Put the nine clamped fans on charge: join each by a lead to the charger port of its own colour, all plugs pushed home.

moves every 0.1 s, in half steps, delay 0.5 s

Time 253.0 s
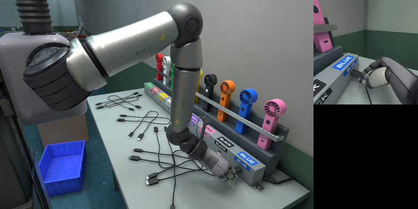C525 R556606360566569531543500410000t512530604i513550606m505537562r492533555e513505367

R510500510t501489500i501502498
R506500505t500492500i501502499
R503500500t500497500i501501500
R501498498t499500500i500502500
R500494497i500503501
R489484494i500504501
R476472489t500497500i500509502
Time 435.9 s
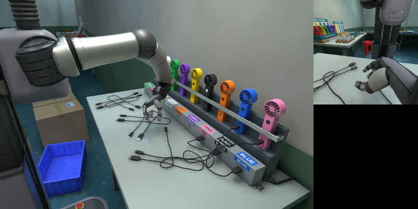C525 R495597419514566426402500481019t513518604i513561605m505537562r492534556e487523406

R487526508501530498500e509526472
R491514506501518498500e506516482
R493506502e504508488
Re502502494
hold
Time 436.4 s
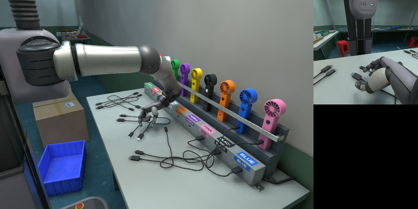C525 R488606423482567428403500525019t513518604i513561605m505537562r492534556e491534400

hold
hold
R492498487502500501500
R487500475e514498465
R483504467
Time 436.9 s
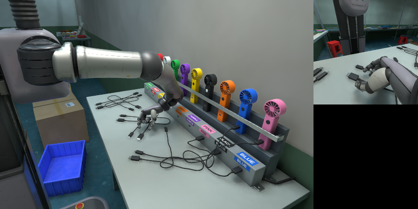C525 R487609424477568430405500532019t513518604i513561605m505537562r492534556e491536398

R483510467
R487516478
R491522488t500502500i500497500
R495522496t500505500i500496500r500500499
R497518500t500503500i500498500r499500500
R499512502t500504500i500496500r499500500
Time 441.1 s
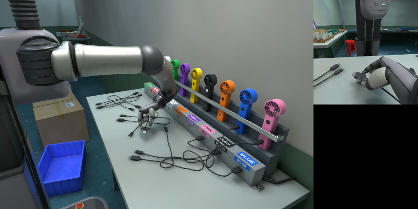C525 R489603417504569427400499494006t514526605i513552605m506538553r491536547e491530399

R543498493500424500500
R545500494500424500500
R545500494500424500500
R545502497500422500500
R547506498501422498500
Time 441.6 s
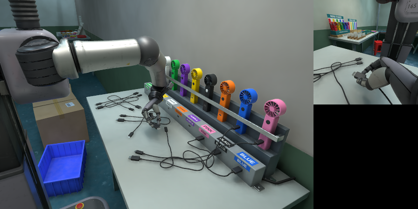C525 R500601417542568441419499441006t514526605i513552605m506538553r491536547e489524404

R546508499500422500500
R546510502500424500500
R545512507500424500500t500508498
R544516508500424500500
R540516510500432500500t500509497
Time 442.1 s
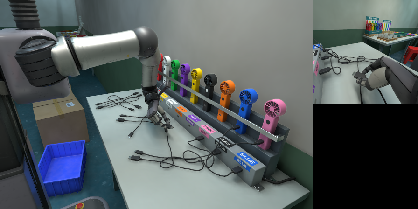C525 R511601416567569472463499407006t514526605i513552605m506538553r491536547e488517404

R533514510500442500500t500511497i502490497
R526510509500456500500t500509497i501492497r500501500
R518506506500468500500t500508498i501493498
R510504503500480500500
hold
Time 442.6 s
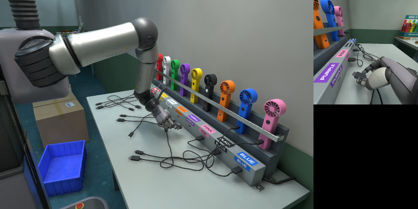C525 R521604419572568512518499402006t514526605i513552605m506538553r491536547e488512401

Rt500507498i501492498
hold
hold
R503496502
R506494505498500499500
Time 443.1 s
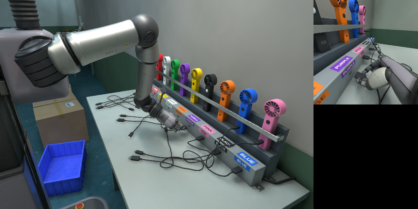C525 R526606420566569531544499410006t514527604i513553605m506538553r491536547e489511399

R509494504
R506496505
R504498505
R501500506
R498500506
R498500506
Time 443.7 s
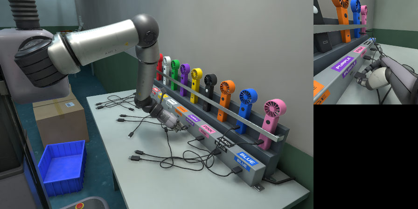C525 R527606421566569532544499410006t514526604i513553605m506538553r491536547e489511399

R498500506
R498500506
R495500506
hold
Rt500509497i502490497
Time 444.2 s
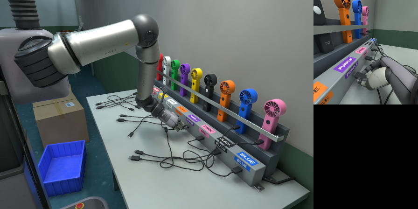C525 R527606422566569531544499410006t514526604i513553606m506538553r491536547e488511400

R498498503t499507498i501492498
Rt499508497i501491497
Rt499510497i502489497
Rt499511497i502487496
Rt499513496i502486495
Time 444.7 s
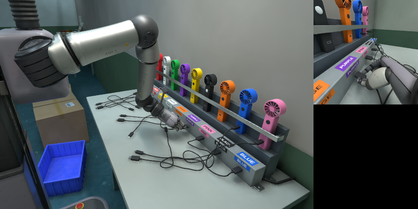C525 R527606422566569531544499410006t514526604i513553606m506538553r491536547e488511400

R500498503498502499500t500515495i503483494
R503498502498504499500i503482493
R504498501500506500500t500516494
R507498500500508500500i503483494
R507500500m500500499
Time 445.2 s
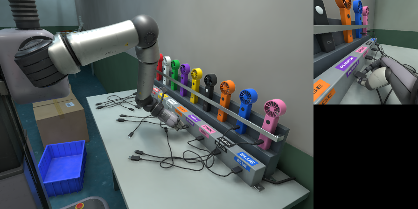C525 R527606423566569531544499410005t514527604i513553606m506538553r491536547e488511400

hold
hold
hold
R504498501501502498500t503523490i504476489m500500501
R506496502t504526488i506472487
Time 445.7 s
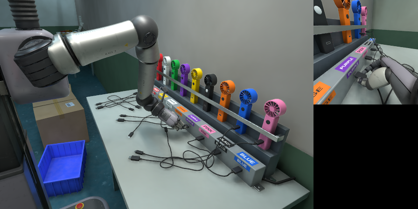C525 R528606422567569528540498409005t513528604i513553605m506538553r491536547e488512401

R508496503503502500500t504526488i505471486
R508498506503502502500
R511498506503502502500t505526488m500500499
R512500507506504502500
R514500508506504502500
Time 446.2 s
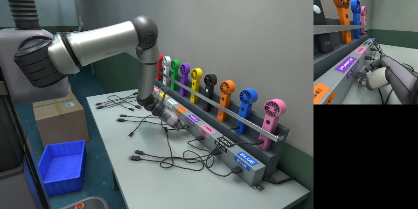C525 R528606422567568528539499408004t512529604i514553605m506538553r491536547e488512401

R516500509506504502500
R516500509504502501500
R516498509504502501500
R511500508t508526488
hold
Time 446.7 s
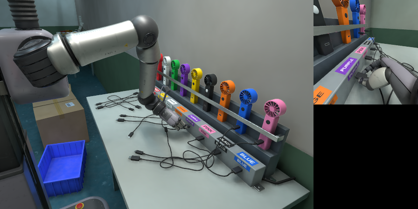C525 R529606423567569528537502407004t511529604i513553605m506538552r491536547e489512399

hold
R511500508
R516500509
R517500510
R517500510
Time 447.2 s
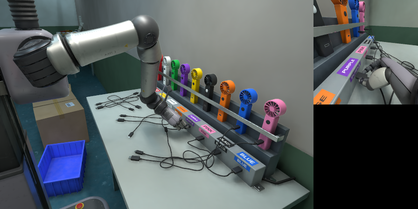C525 R530606423566569529536505407004t510529603i513553605m506538552r491536547e489512399

R513500510
R506498505t508520492i504478491
R499498502t503507498i501492498
R496498499501502498500t500499500i500501500
R496498499t500498500i500502500
R496498499t500497500i500502500
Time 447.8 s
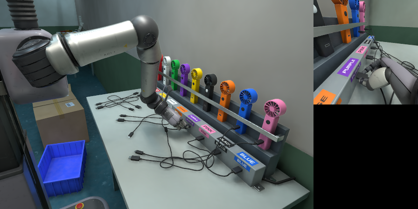C525 R530606423566569529536505407004t510529603i513553605m506538552r491536547e489512399

R494496498500500500500t500496500i500503500
R491492496t501491500i500507499m500499504r500499503
R483482492t502492501i500505500m500498506r500499504
R474472488500498500500t502497501i500500499m500498506r500499504
R470468487498488499500t502500501i500497500m499500505r500499504
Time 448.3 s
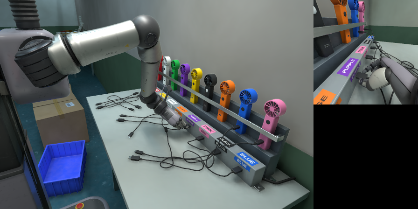C525 R530605423567569529535505407008t510527603i513556606m506538552r491536547e489511399

R469470484498474499500m499501504r500499504
R466468482500456497500m500501503
R457464480500442497500r500499502
R448470486498432496500
R442484497498428496500m500500501
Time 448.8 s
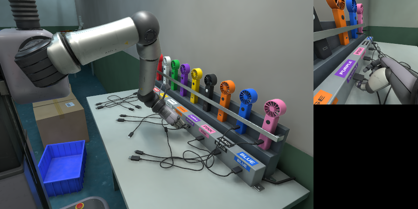C525 R526602422566569530537505407015t512520604i513560605m506536559r491535552e489507397

R447512507498426496500
R456536515500428497500
R468554513500434497500
R476558509501444498500
R485550504501456498500
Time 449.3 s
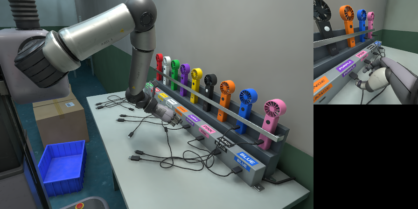C525 R517596419551568553571503429015t512520605i513559605m506537562r491534555e487498391

R490538503501468498500
R494522501
hold
hold
hold
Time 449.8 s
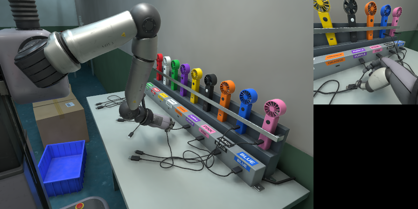C525 R510606422524567570594501467015t512520605i513559605m506536562r491534555e490506391

R498498489500502497500t500502500i500499500
R500498477500506497500t500501500
R499506474
R499518482i500499500
R498526496500502500500
R499526512
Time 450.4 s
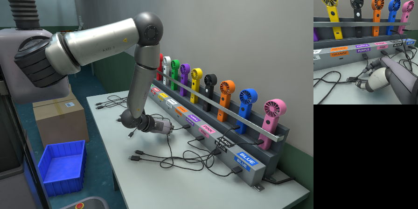C525 R509608422518567572597501475015t512520605i513559605m506536562r491534555e492509391

R498518526
R499508534
R498502536
R499498532
R497498520
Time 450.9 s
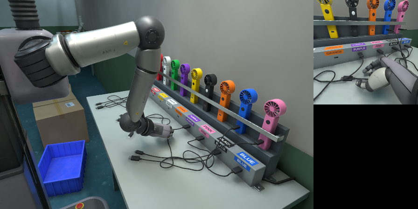C525 R509611418521567572596500472013t512521605i513558605m506536562r491534555e493514390

hold
R499498504
hold
hold
R498500499503504500500t500503499i500497499
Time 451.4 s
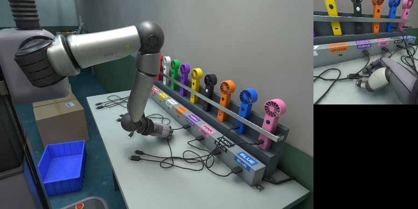C525 R509613424521567571596500472013t512521605i513558605m506536562r491534555e492515393

R498502499504508498500t501508498i501492498m500500499r500500499
R498504499504508498500t500505500i500496500m499500500r501500500
R497504500504504498500i500498501
R497504500t500501501i500499501m500500501r500500501
Rt499503500i500496500
Rt499503500i500495500
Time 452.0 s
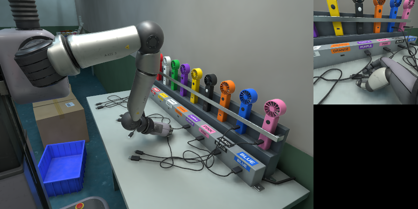C525 R509613425523566572595500470009t513524604i513555605m506536562r491534555e492515393

Rt499504500i500495500
R499500502t499502499i500497499
R499500502t500509497i502491497m500500498r500500499
R499498502r500500498
Rm500500497
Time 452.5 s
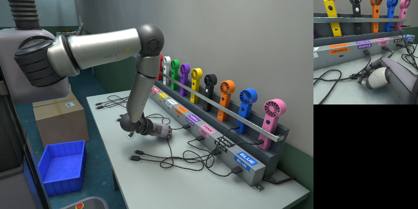C525 R509614425525564573595499469003t514528605i513551606m505536562r491534555e493517393

Rt500509498i501491497m500500497r500500497
R497498500t500510498i501490497
Rt500508498i501492498m500500497r500500498
Rr500500498
Rt500508497i501491497m500500497r500500498
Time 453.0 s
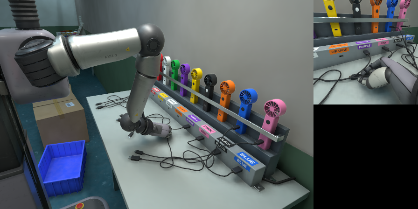C525 R509613425524564572595500468000t513530604i514549605m505536561r491534554e493516393

Rr500500498
hold
R496496489500506500500m500501498r500501498
R490492467500512500500
R486470449500522500500
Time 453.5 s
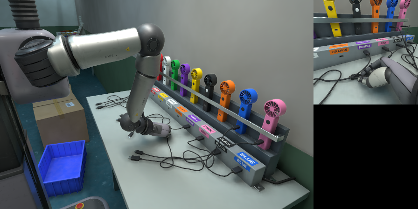C525 R509613425524564573595500468000t513531605i514549606m505537557r491534551e493516393

R483434442500528500500
R499404459500538500500t501505499r500501500
R520390487498550499500t501506498i501495498
R534408508498548499500t500501501i500499501m500499509r500499507e468414489
R526444515500534500500
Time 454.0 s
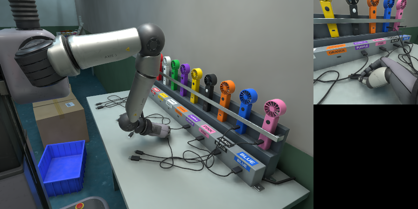C525 R508612420528564571593500463000t513534603i514544604m505538554r491535548e493516391

R513476510t500502501
R503494502500504500500t500503499i500496499m500500502
R500498500t501510496i502489496m500500498r500500499
Rt501508497i502492497r500500497
Rt501504499i501495499m500500497
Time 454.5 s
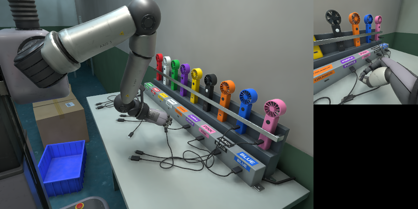C525 R512594416548565559578499437000t513534604i514544605m506536560r491534553e489499386

R496502502500498500500i500496499
R493516502500490500500t500498500i499502500m499500500r500500501
R489528504500480500500t500491500i499510500m500500502r500500503
R488538506500474500500t500487500i499515500m500500503
R488540506500472500500i499512499
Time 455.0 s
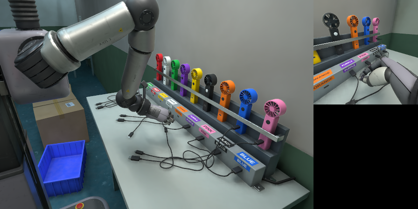C525 R513593416549565558577500436000t512535604i515543605m506536560r491534552e488498386

R488540506500472500500
R488540506500472500500
R487540508500474500500
R490540507500476500500
R491540506500482500500
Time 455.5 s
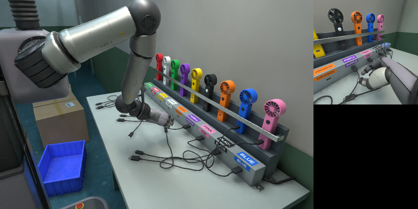C525 R511599417541565564584500446009t512524605i513555606m505536562r491534555e490503387

R494540505500488500500
R497536510
R498530519
R499518527
R499508527
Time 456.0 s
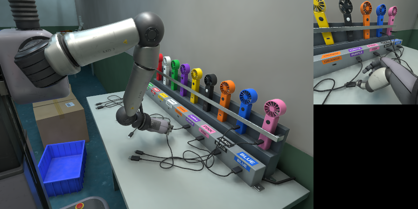C525 R509607419529564571593500462013t513521605i513557605m505536562r491534555e492511389

hold
hold
hold
R499498502t500502500
R499500504t500504500i500498500
